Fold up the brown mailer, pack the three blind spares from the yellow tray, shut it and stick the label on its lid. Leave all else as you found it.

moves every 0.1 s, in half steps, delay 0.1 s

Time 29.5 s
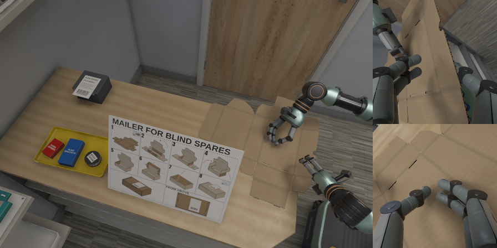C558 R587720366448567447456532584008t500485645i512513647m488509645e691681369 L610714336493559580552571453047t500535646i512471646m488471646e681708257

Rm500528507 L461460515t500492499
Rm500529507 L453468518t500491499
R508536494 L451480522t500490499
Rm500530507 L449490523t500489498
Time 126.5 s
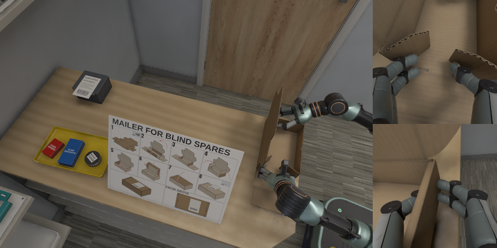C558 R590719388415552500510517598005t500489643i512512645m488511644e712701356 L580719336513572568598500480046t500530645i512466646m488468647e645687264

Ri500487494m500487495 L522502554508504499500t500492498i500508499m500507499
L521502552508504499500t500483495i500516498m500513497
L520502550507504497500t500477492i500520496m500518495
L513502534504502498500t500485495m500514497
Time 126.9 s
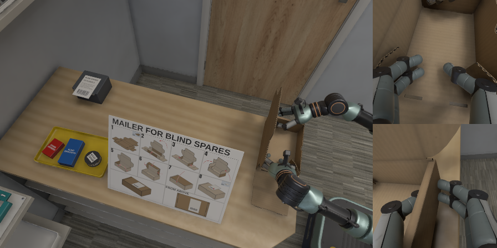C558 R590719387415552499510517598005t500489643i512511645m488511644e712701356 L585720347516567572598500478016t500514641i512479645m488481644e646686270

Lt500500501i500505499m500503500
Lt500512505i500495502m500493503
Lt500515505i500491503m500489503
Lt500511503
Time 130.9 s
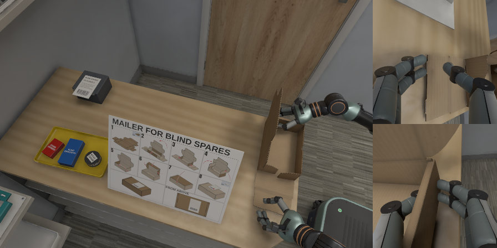C558 R590719387414552498509517598005t500488643i512511645m488510644e712701356 L565715298461567563528443578026t500522645i512478647m488479646e657698229

L528524503499494498500
L526522504499496498500
Ri500489495m500487494 L518512512
L511504519500498500500
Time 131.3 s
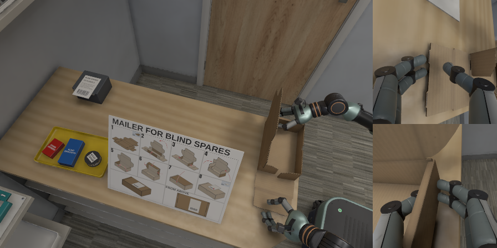C558 R590719387414552498509517598005t500488643i512511645m488510644e712701356 L570719299459567562525444579025t500522645i512478647m488481646e662701229

L506502519m500498501
L506496515m500498501
L506480515
L506462515m500501501
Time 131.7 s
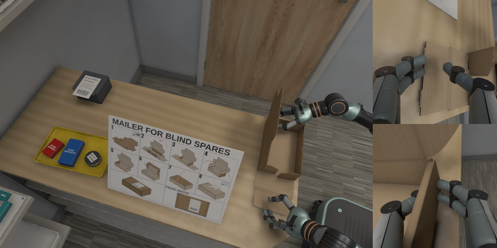C558 R590719387414552499509517598005t500488643i512511645m488510644e712701356 L570717301458568561524444579028t500522645i512478647m488474647e662701232

L506450519m500505500
L508448523m500508499
L509452531m500510498
L512460536m500512498
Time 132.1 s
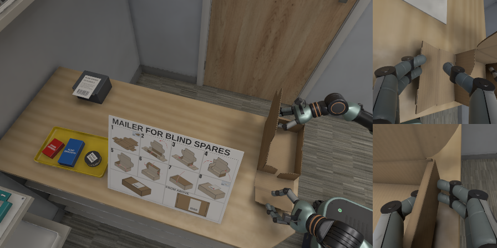C558 R590719387415552499509517598005t500489643i512511645m488511644e712701356 L571709304458568561525444579029t500522645i512478647m488471648e660701234

L515466544m500513498
L517472549m500512498
L517480549m500509498
L516486546
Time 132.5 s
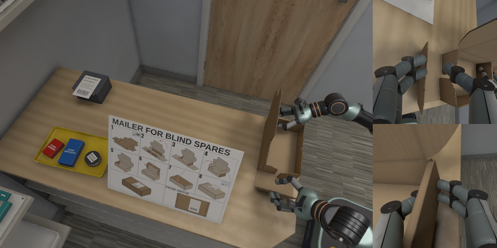C558 R590719387415552499509517598005t500488643i512511645m488511644e712701356 L574702313458567561524444579024t500522645i512478647m488482646e660701245

L510492528
Lm500501499
Lm500499500
hold
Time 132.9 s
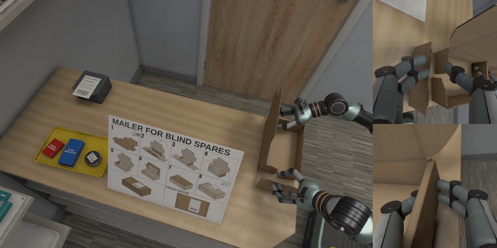C558 R590719387415552499509517598005t500488643i512511645m488511644e712701356 L575701317459567561525443579023t500522645i512478647m488484645e660701249

Lm500498500
Lm500498501
L493496488m500498501
L476492456m500498501
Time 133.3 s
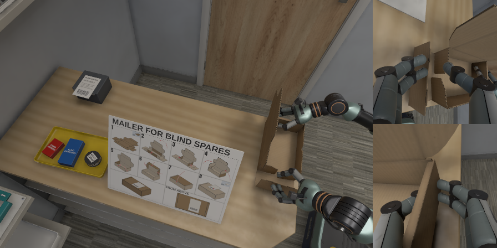C558 R590719387415552499509517598005t500488643i512511645m488511644e712701356 L575701316459567561525443579024t500522645i512478647m488481646e660701249

L468502431
L470530426m500498500
L479556437
L489572461
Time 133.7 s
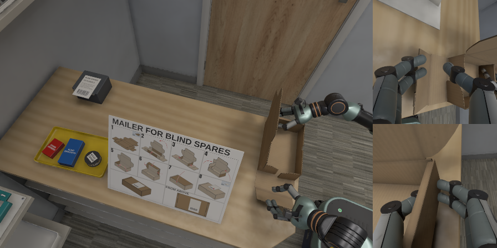C558 R590719387415552499509517598005t500488643i512511645m488510644e712701356 L569705303459567561524443579025t500522645i512478647m488479647e656699235

L500568489
L508548518
L512526536495502504500t500498500i500502500m500501500
L513504540489508509500t500495499i500504499m500504499
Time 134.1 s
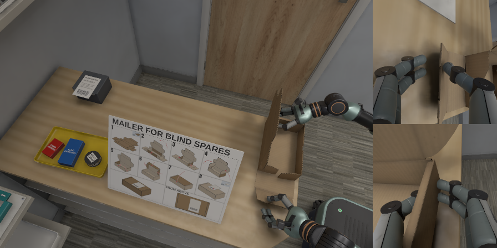C558 R590719387414552498509517598005t500488643i512511645m488510644e712701356 L569717302459567561525443579026t500522645i512478647m488478647e661701231

L513494536483514516500t500499500i500501500m500501500
L509490526478520520500t500494498i500505499m500506499
L506492519477522521500t500499501i500502501m500501501
L505490517475522522500t500497499i500502499m500502499
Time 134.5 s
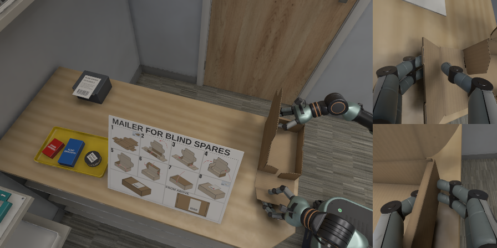C558 R590719387414552498509517598005t500488643i512511645m488510644e712701356 L571717308457570557540458581018t500517644i512482646m488482646e663703240

L506492515480518520500t500491496i500508497m500507497
Lt500483492i500514494m500513495
R504510498503500507500 Lt500487494i500511496m500510496
Lt500493498i500508498m500506499
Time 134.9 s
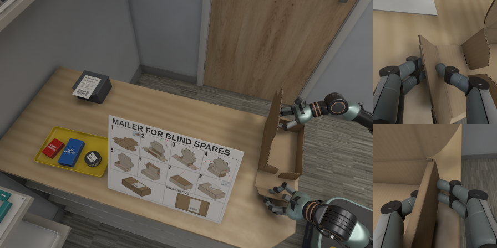C558 R590719387414552498509518598005t500488643i512511645m488510644e712701356 L572716310455571554552471581002t500509641i512487644m488492642e664703245

L500500500498500501500t500492497i500510497m500503500
Lt500489495i500513495m500505499
Lt500487494i500514494m500505498
Lt500486493i500517493m500506497
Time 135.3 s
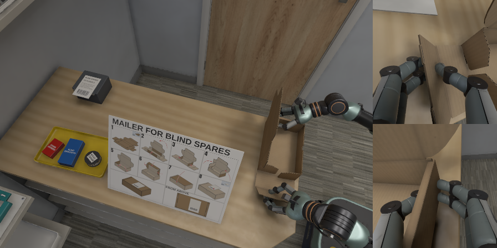C558 R590719387414552499509517598005t500488643i512511645m488510644e712701356 L572716311455571554552472581000t500508642i512487645m488495642e664703246

Lt500486493m500506498
Lt500486493
hold
Lt500485493
Li500517493
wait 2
L498484510498502496500t500484492i500518493m500507497
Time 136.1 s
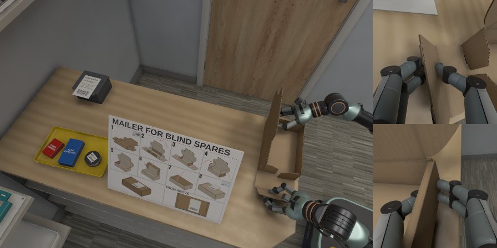C558 R590719387414552499509517598005t500488643i512511645m488510644e712701356 L572716311455572554552472581000t500508642i512487645m488496643e664703246

L494468520497502493500
L493460529494502492500
L497462532492502492500t500484491i500517493m500509496
L499464533492502492500
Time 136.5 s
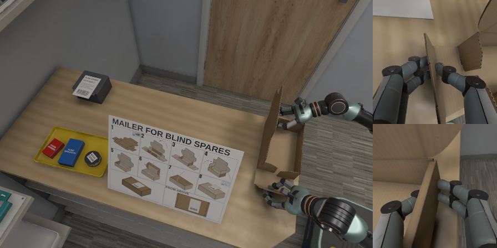C558 R590719388414552499509517598005t500489643i512511645m488510644e712701356 L571711314459575552551471581000t500507643i512489645m488495643e659701251

L501466537494502492500
R500510491 L504470540494502492500t500483491i500513495m500512495
Rt500513494i500486495m500486494 L508474542493502494500
L509478546493500494500
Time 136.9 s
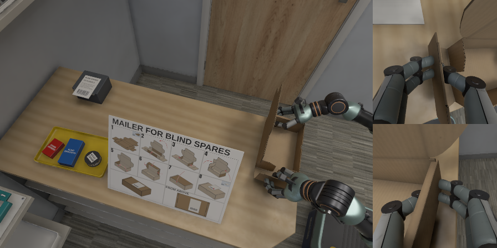C558 R590719388415552500510517598005t500490643i512513645m488512644e712701356 L571704321464580548550474582000t500508643i512492644m488493644e654695264

L512482547492500492500
R500510491 L515488548492498492500t500482490i500510496m500513494
L513492545493496494500t500484491i500508497m500510496
Ri500485494m500484494 L508496527t500487493i500505498m500508497
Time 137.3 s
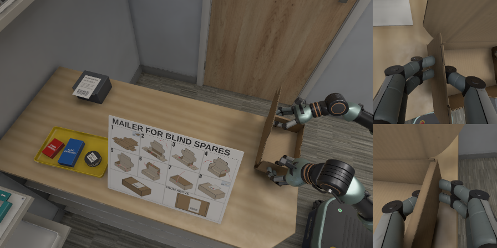C558 R590719388415553501512516598005t500490643i512513645m488512644e712701355 L573701329466584543549476584000t500508644i512493644m488493644e654691273

L501498508499500498500t500491495i500503499m500505498
L497500497t500497499i500501500m500502500
L496500495t500501500i500499500m500499500
L496498495t500502500i500498500m500498500
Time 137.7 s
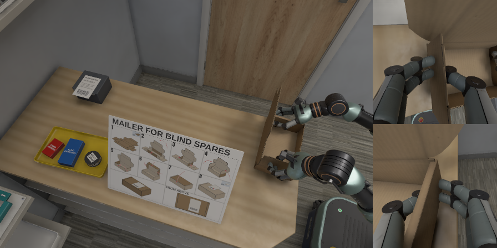C558 R590719388415553501512516598005t500490643i512513645m488512644e712701355 L574700331467585541548478585000t500510644i512493644m488492644e654690276

L494494492t500499499i500499500m500501500
L492476482t500500499i500499500m500500499
L491456474t500503500i500496500m500497500
L488442468t500510500i500489501m500489501
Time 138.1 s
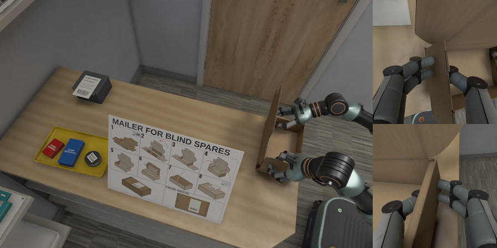C558 R590719387415552499510517598005t500489644i512511645m488510644e712701356 L572696328467585541548477585003t500511644i512491644m488490644e651688273

Rt500514492i500489495m500487494 L487450464t500507501i500492502m500492502
L483478451510504509500t500508501i500491502m500492502
L481508436521508517500t500503501i500497501m500497501
L475530419520508522500
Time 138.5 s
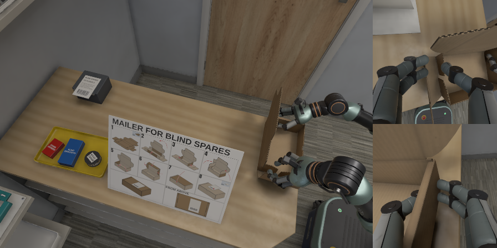C558 R590719387415552499509517598005t500488644i512511645m488510644e712701356 L569688321466583544549476584020t500519645i512482646m488482646e647687267

L467538414516504521500t500498500i500502500m500502500
L463550420508500518500t500495499i500503499m500503499
L466558438501496513500t500498500i500502500m500502500
L478572466499496507500t500495498i500504499m500503499
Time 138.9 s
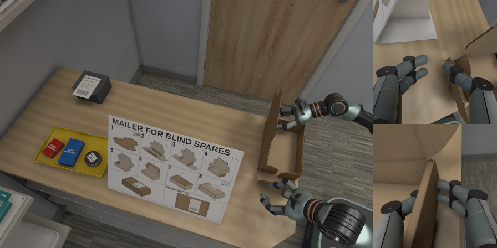C558 R590719387415552499509517598005t500488644i512510645m488510644e712701356 L561698302455571554555475579019t500518645i512482646m488482646e650695239

L490578487t500501501i500500501m500500501
L499552498t500496499i500502499m500502499
L501518502499500503500t500502501i500499501m500499501
hold
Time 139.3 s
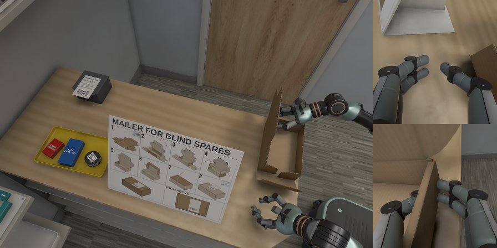C558 R590719387415552499509517598005t500488643i512511645m488510644e712701356 L559711299453571553555477580015t500516645i512484646m488483646e654697237

Lt500503501
hold
hold
L502498499
L502496499
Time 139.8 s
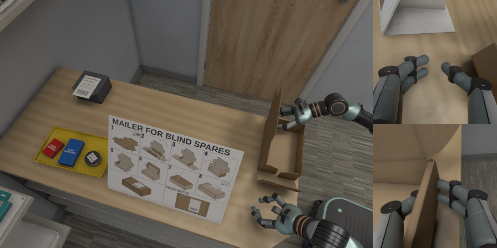C558 R590719387415552499509517598005t500488643i512511645m488510644e712701356 L559711299452570553555477580019t500519645i512482647m488482647e654697237

L502496499
hold
hold
L521506517505498496500t500504500i500496500m500497500
R504510498502502510500 L538512536510500493500m500496500
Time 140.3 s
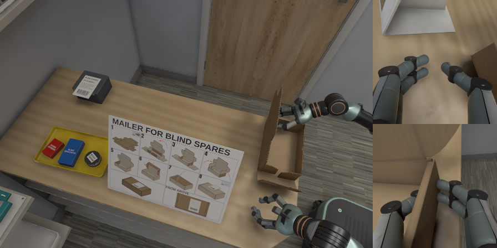C558 R590719387415552499509517598005t500488643i512511645m488510644e712701356 L559710299452570553555477580019t500519645i512482647m488482647e655698237

L537504545511504491500t500507500i500493500m500494500
R502510499503500507500 L525488546512510488500t500503500i500496500m500496500
L517480549514514483500t500506500i500494500m500494500
L514476553515516480500t500504500i500496500m500496500
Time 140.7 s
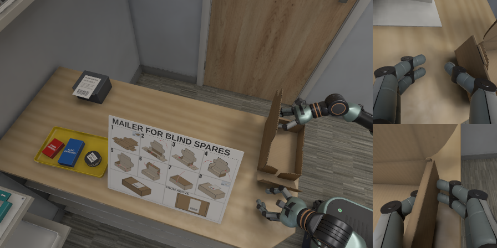C558 R590719387414552500510517598005t500488644i512510645m488510644e712701355 L566711307458569559555468577030t500524645i512477647m488477647e656699240

L513476555513514481500t500506500i500494500m500494500
L514480557511512484500i500497500m500497500
L517490558510510487500t500506500i500495500m500495500
L517496558509508490500t500506500
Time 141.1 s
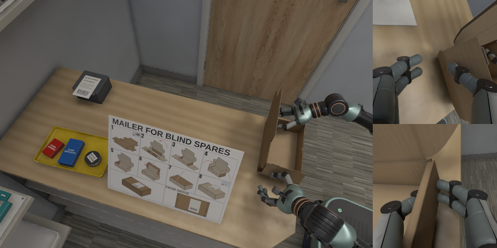C558 R590719387415552500510517598005t500488643i512510645m488510644e712701355 L569706320476567570557452566041t500529645i512471647m488471647e651695250

L517504554506504493500t500508500i500496500m500496500
L516512552502502499500
L516520546494496507500t500506501
L516526541487488515500t500499501i500501500m500501500
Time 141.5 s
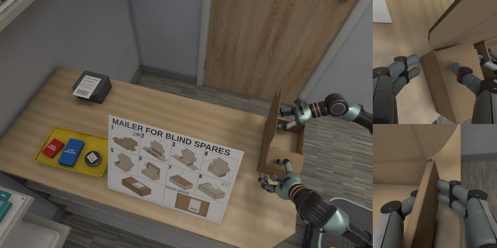C558 R590719387415552500510517598005t500488643i512510645m488510644e712701355 L572707330480565573557447563050t500535645i512467647m488467647e652695256

L513526529486484524500t500495499i500504499m500504499
L510524518487484530500t500487497i500509498m500509498
L502518505491484530500t500488498
L498514501493486529500t500495500i500504500m500503500
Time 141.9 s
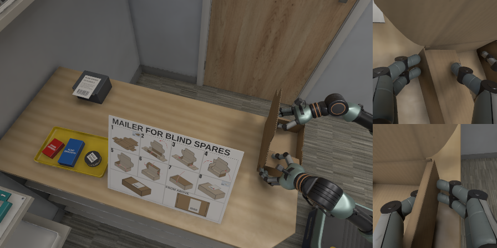C558 R590720387415552500510517598005t500488643i512510645m488510644e712701355 L574713337461566564558464573042t500531644i512471646m488472646e666701266

L497514499496490526500t500497501i500504500m500502501
L495514498500492524500t500497500i500504500m500503501
L492512497503494523500t500496500i500504500m500504500
L491510495502496519500t500494499i500504500m500505500
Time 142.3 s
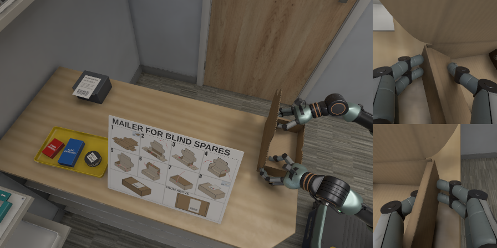C558 R590720387415552500511517598005t500488643i512510645m488510644e712701355 L573715336445558560558475578036t500529645i512476646m488475646e674704267

L490508493502498514500t500492498i500504499m500505499
L492508491501498513500t500491498i500505499m500505499
L492506491500498511500t500490498i500505499m500505499
L493504490501498508500t500490498i500505499m500504499
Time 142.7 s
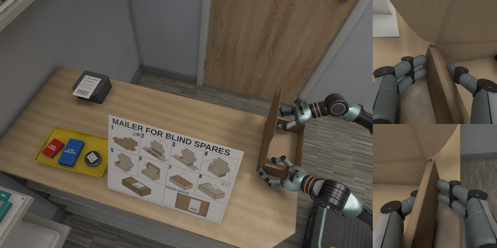C558 R590720387415552500511517598005t500488643i512510645m488510644e712701355 L572716335439552560559480578028t500526644i512480645m488481645e677705266

Lt500489498i500505499m500505499
Lt500489497i500505499m500505499
Lt500489497i500505499m500505499
Lt500488497i500506499m500505499
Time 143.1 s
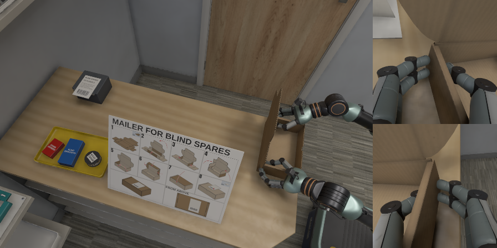C558 R590719387415552500511517598005t500488643i512510645m488510644e712701355 L572717335437550560559481578019t500521644i512485644m488485644e677706265

R500500500500500500500 L500500500t500487496i500506499m500506499
Lt500486495i500507498m500506498
Lt500485495i500509497m500508497
R504498498t500517492i500489496m500485494 Li500511497m500510497
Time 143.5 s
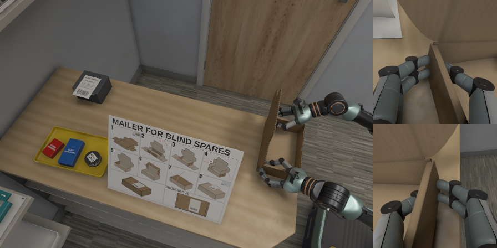C558 R590720387416554500512517598005t500488643i512510644m488510644e711700355 L571717335437549560559481578016t500519644i512485645m488486645e678706265

Lt500484494i500511496
R502500499501498506500 L501500497t500483493i500512495m500511496
R504506498503498512500 L498500495
R505510498505496515500 L497500493t500481492i500513495m500512495
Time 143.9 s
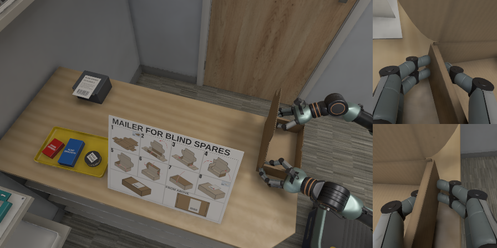C558 R590719387415552500511517598005t500488644i512510645m488510644e712701355 L571717335437549560559481579016t500519645i512486645m488486645e678706265

R505512498503496512500
R504514500 Lt500479491i500513495m500512495
Rt500518491i500487494m500487495 Lt500478490m500513495
hold
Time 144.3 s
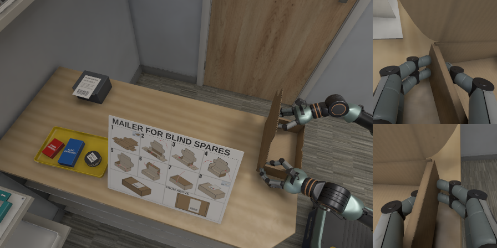C558 R590719387414551500511517598005t500488644i512510645m488510644e712701355 L571716334437549560559480578015t500520645i512487645m488487645e677706265

hold
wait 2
L498500495505500498500
L498500495513500494500
L496500495517500495500
